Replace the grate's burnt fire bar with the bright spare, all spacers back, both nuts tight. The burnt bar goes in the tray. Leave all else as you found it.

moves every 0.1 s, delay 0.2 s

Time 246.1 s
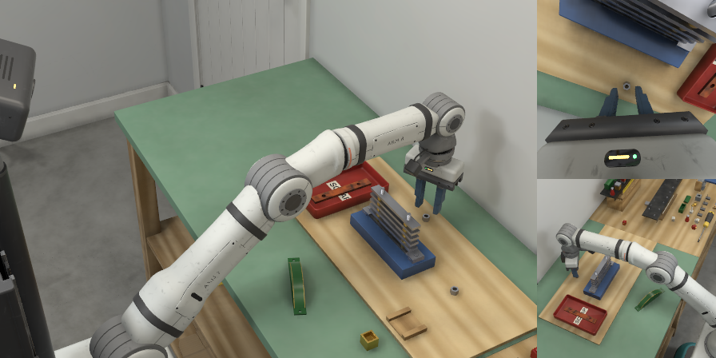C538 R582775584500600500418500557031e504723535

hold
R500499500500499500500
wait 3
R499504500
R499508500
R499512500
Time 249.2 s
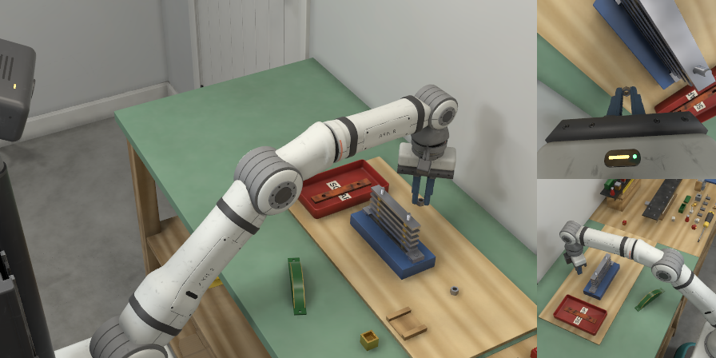C538 R575766582500600500400500497013e496714531

R479469493500443500500
R480470493500443500500
R480472492500443500500
R480476492500443500500
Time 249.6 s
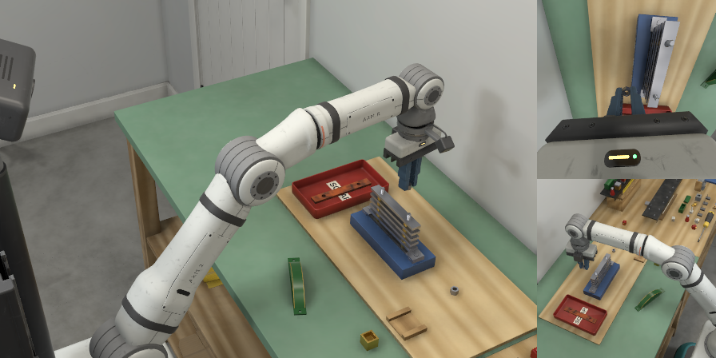C538 R568755579500600500427500432013e491708528

R480481493500444500500
R482495494500451501500
R486508495500461501500
R492515496500477500500
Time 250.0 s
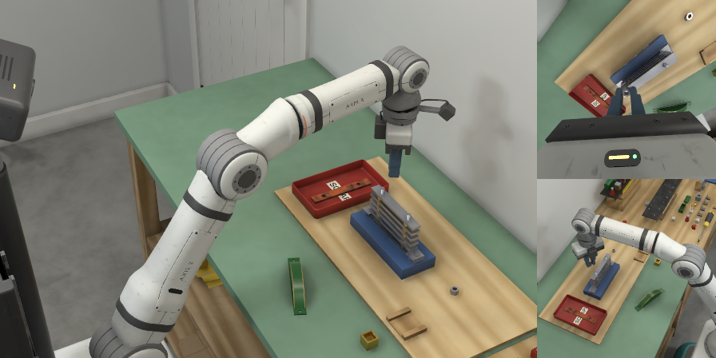C538 R560745576500600500500500400013e483702524

R497514498500490500500
R499509500
hold
hold
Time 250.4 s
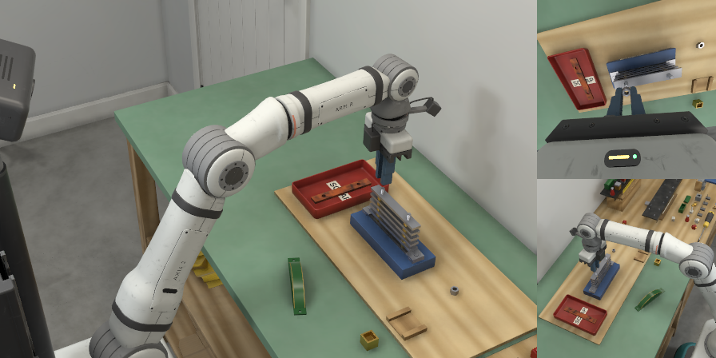C538 R556749574500600500537500407013e479699522

hold
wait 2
R500499500500500499500
hold
hold
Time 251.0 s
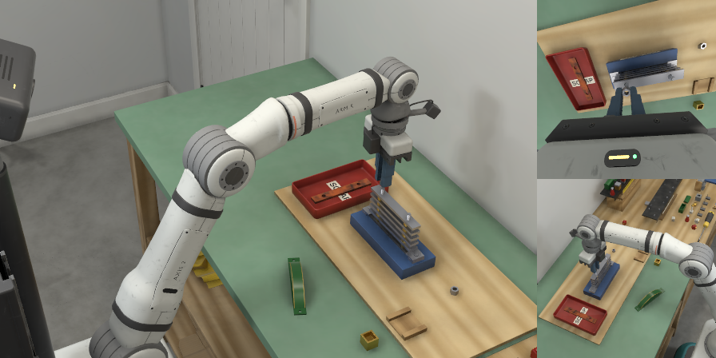C538 R556750574500600500537500407013e479699522

hold
R500504499
R500508499
R500510499
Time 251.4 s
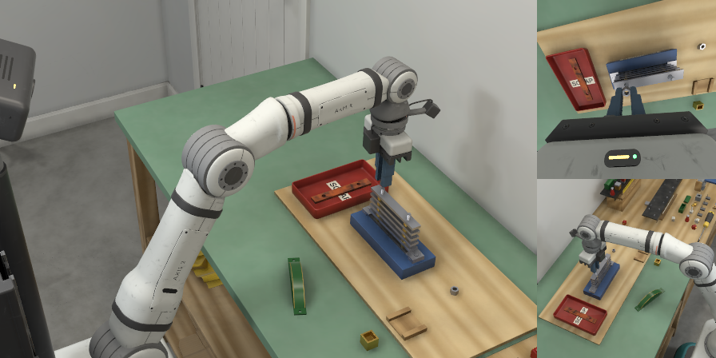C538 R556750574500600500537500407013e479699522

R500509499
R500507500
R500506500
R500504500
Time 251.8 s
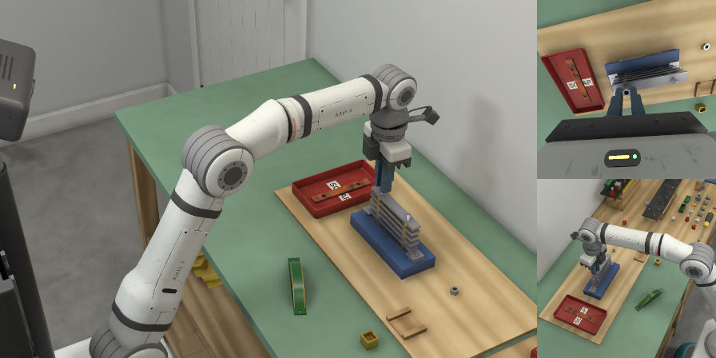C538 R556754574500600500537500407013e478699522

R500502499
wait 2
R500502499500523500500
R500502500500546500500
R500502500499558500500
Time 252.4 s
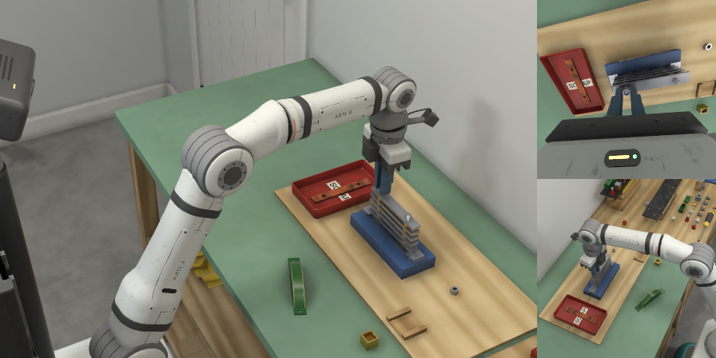C538 R556755574500600500537500407013e478699522

R500502500499559500500
R500502500500559500500
R500502500500558500500
R500502500500558500500
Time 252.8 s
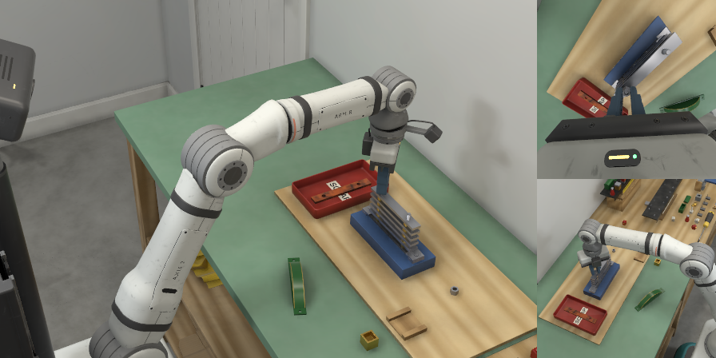C538 R556755574500600500465500406013e478699522

R500502500500559500500
R500502500500559501500
R500502500500559501500
R500502500500559500500
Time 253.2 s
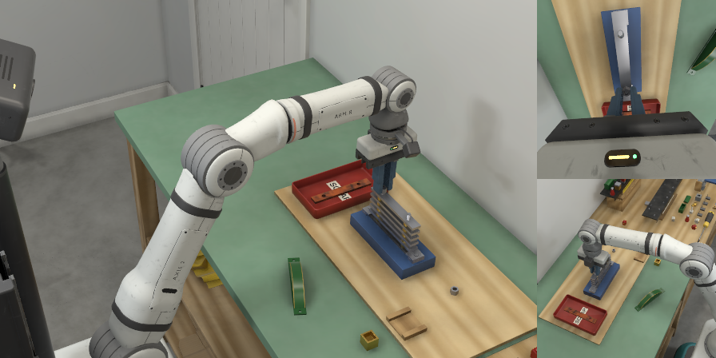C538 R556755575501600500407501463013e478699522

R500502500500559500500
R500502500500558500500
R500502499500558500500
R500502499500559500500
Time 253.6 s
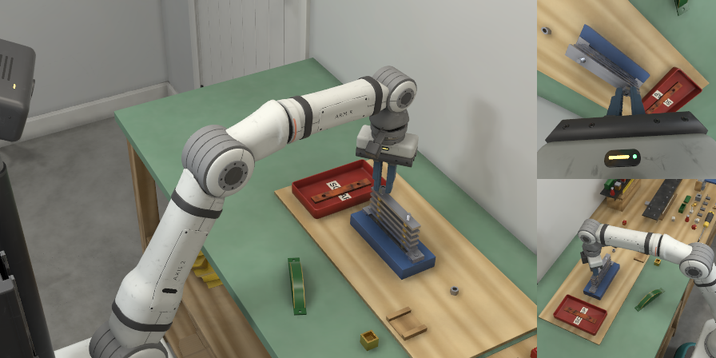C538 R556755575500600500415500553013e479699522

R500502499500559500500
R500502499500559500500
R500502499500559500500
R500502499500559500500
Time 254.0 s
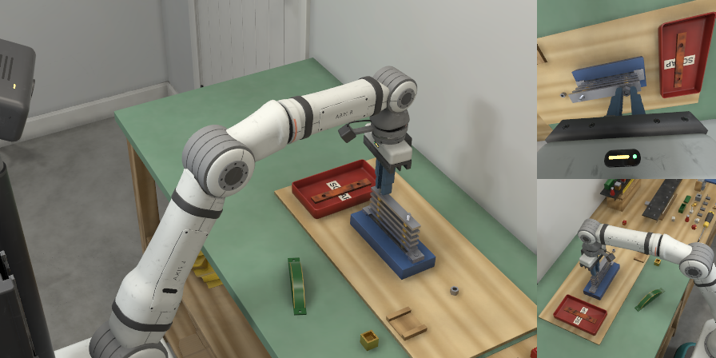C538 R556755574500600500472500596013e479699522

R500502499500558500500
R500502499500558500500
R500502499500559500500
R500503499500559500500
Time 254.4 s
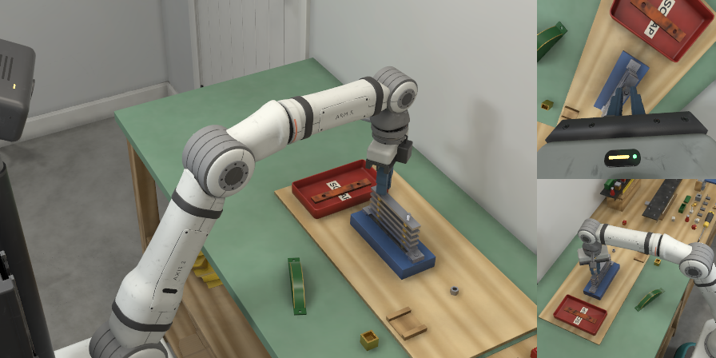C538 R556755574500600500553500585013e479699522

R500503499500559500500
R500503499500559500500
R500503499500559500500
R500503499500559500500
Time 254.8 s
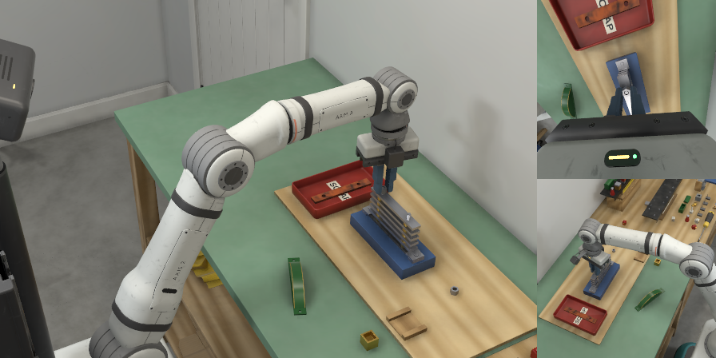C538 R556755574500600500598500518013e479699522

R500503500499555500500
R500502499499535500500
R500502499500514500500
hold
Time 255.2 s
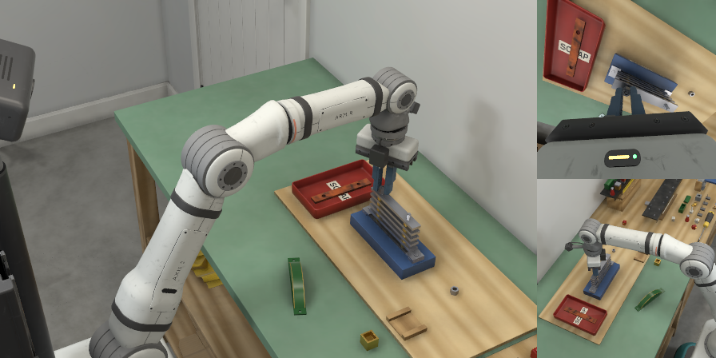C538 R556755574500600500580500440013e479699522

hold
R500502499499500500510
R500502499499500500508
hold
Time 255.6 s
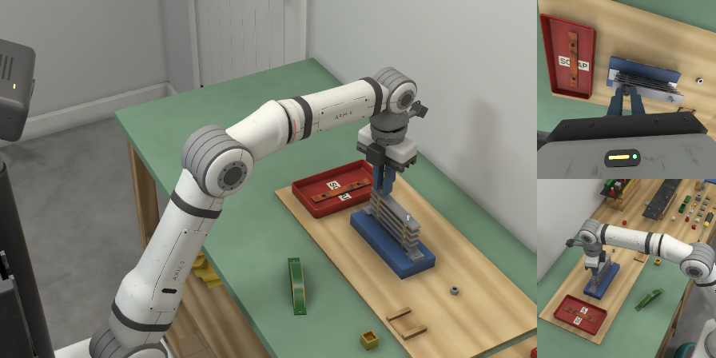C538 R556755574500600501572500431013e479699522

R500500500
R500500500500496500500
R500500501500476500500
R500499501500454500500
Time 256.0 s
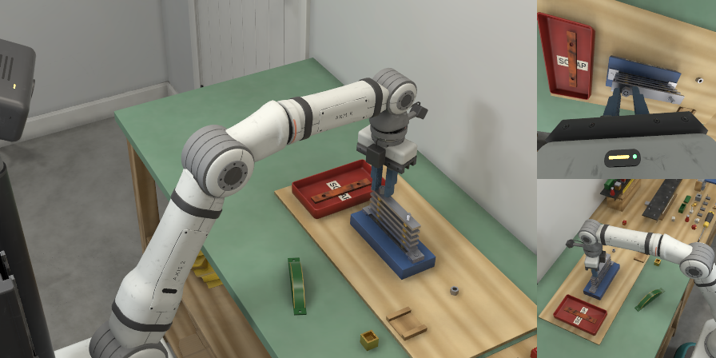C538 R556756574500600500572500431021e479699522

R500499501500442500500
R500499500500440500500
R500499500500440500500
R500499500500439501500
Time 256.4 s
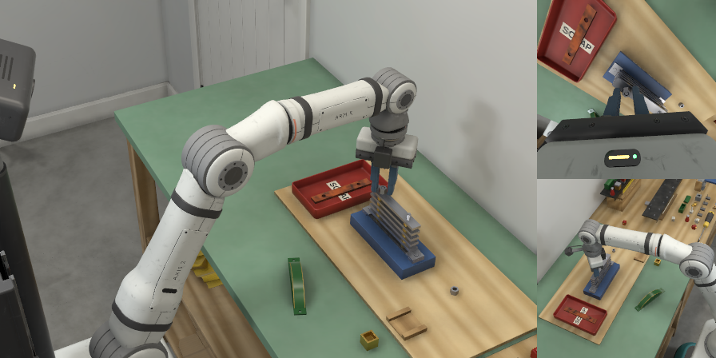C538 R556756574500600500598500478021e479699522

R500500500500439501500
R500500500500439500500
R500500500500440500500
R500499500500440500500
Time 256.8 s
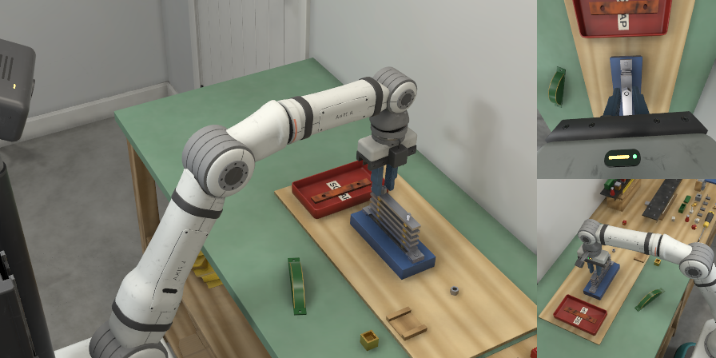C538 R556756574500600500579500561021e479699522

R500500500500440501500
R500500499500439501500
R500500500500439500500
R500500500500439500500
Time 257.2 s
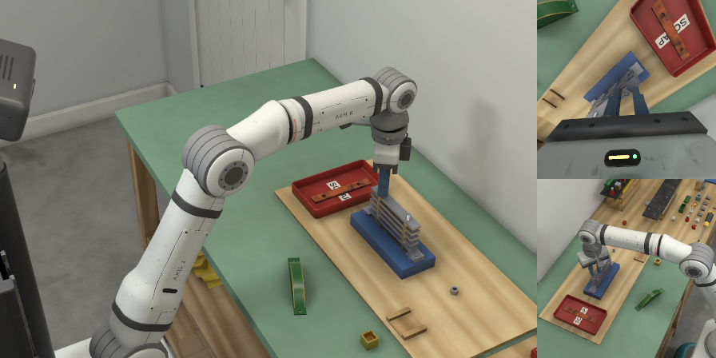C538 R556756574500600500494500600021e479699522

R499499500500440500500
R500500500500440500500
R500500500500439500500
R500500500500439500500
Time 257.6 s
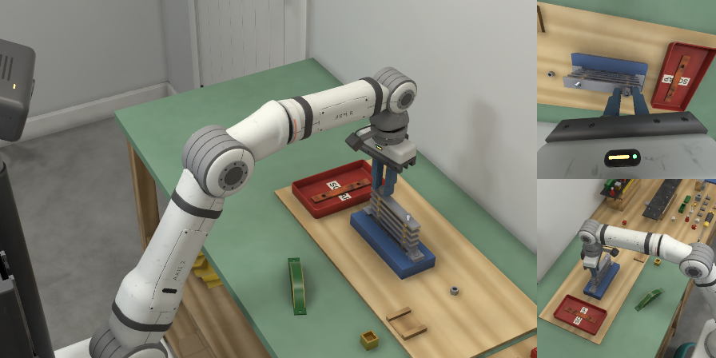C538 R556756574500600500426500568021e479699522

R500500500500440500500
R500500500500440500500
R500499500500439500500
R500499500500439500500
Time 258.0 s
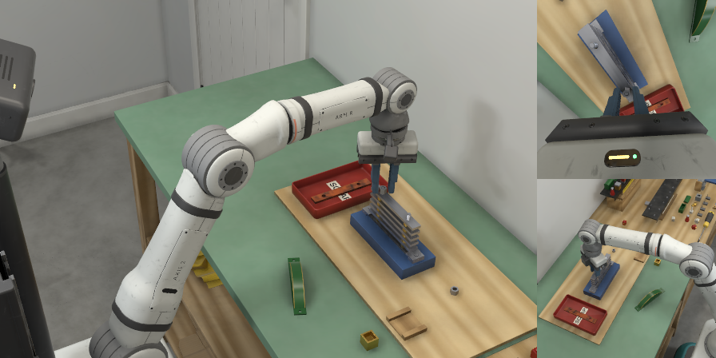C538 R556756574500600500401500487021e479699522

R500500500500440500500
R500500500500444500479
R500500500500464500500
R500500499500485500500
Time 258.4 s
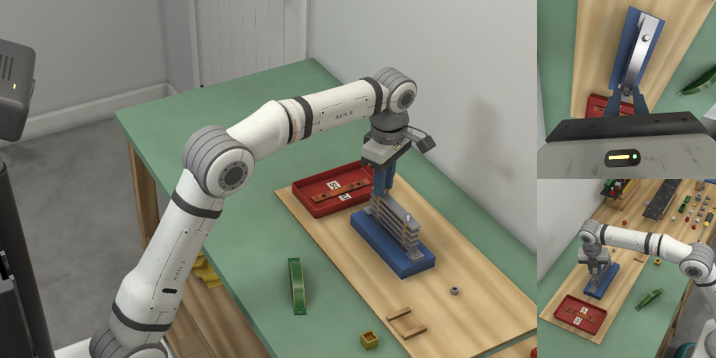C538 R556756574500600500446500416021e479699522

hold
R500500500500504500500
R500500500500525500500
R500500500500547500500
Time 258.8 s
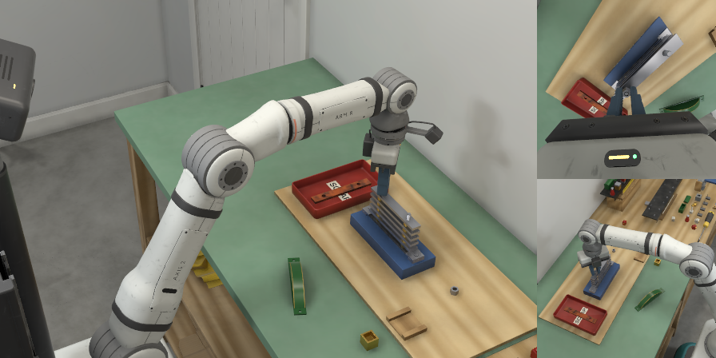C538 R556756574500600500476500403013e479699522

R500500500500558500500
R500500500500560500500
R500500500500561500500
R500500500500561500500
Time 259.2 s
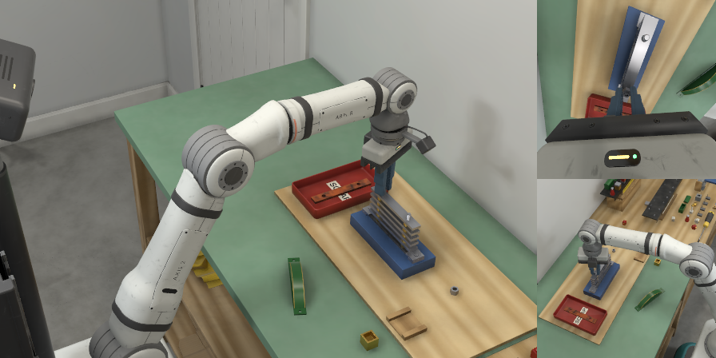C538 R556756574500600500429500430013e479699522

R500500500500560500500
R500500500500560500500
R500500500500561500500
R500500500500561500500
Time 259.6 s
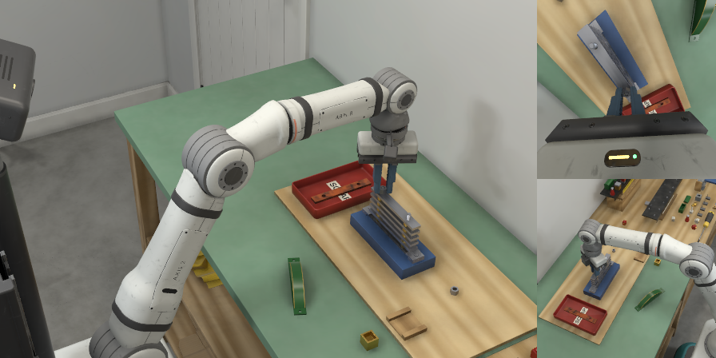C538 R556756574500600500402500520013e479699522

R500500500500560500500
R500500500500560500500
R500500500500561500500
R500500500500561500500
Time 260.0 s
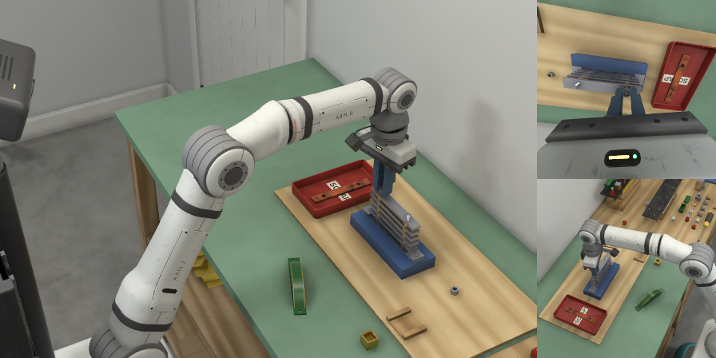C538 R556756574500600500452500588013e479699522

R500500500500561500500
R500500500500560500500
R500500500500560500500
R500500500500561500500
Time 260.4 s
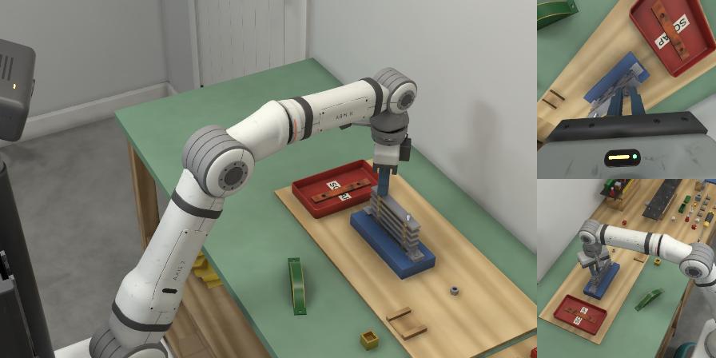C538 R556756574500600500527500596013e479699522

R500500499500561500500
R500500499500561500500
R500500499499560500500
R500500499499560500500
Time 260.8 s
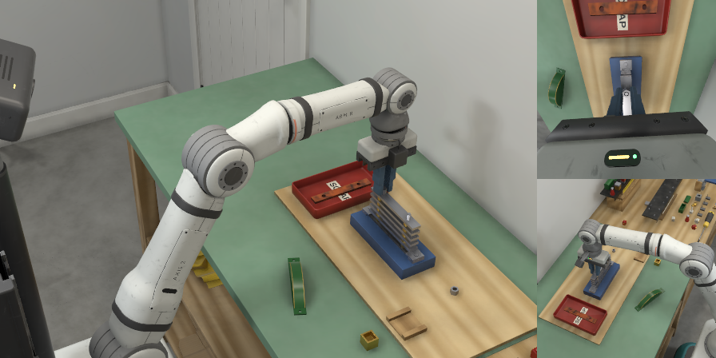C538 R556756574500600500591500542013e479699522

R500500499500561500500
R500500499500557500500
R500500499500536500500
R500500499500514500500
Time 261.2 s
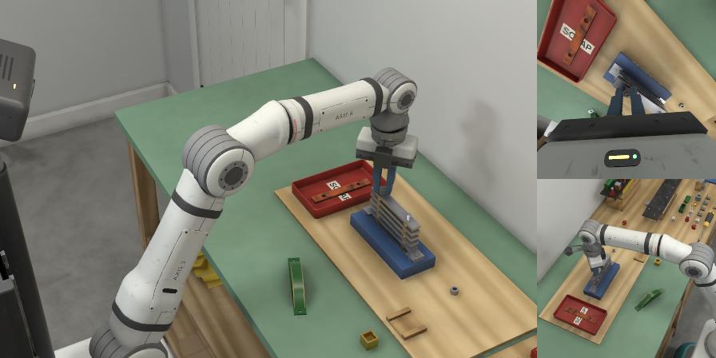C538 R556756574500600500585500448013e479699522

hold
hold
R500500500500500500510
R500500500500500500508
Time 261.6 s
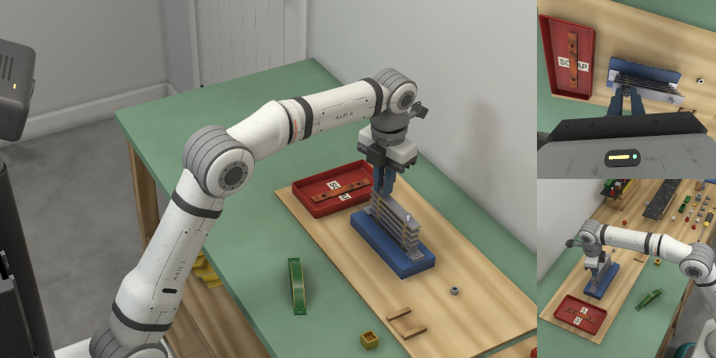C538 R556756574500600500572500430013e479699522

hold
hold
R500500500500495500500
R500500500500475500500
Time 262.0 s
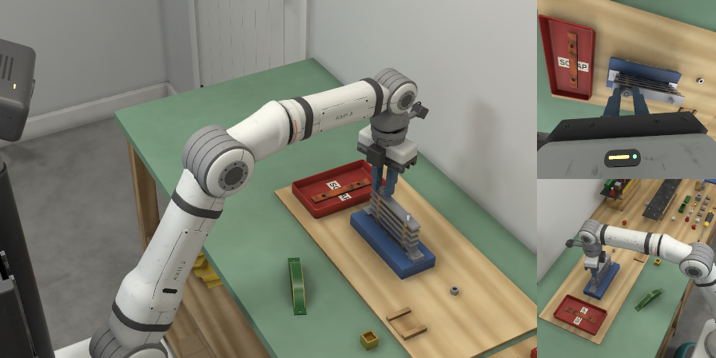C538 R556756574500600500572500430021e479699522

R500500500500454500500
R499499499500442500500
R499499500500440500500
R500500500500440500500
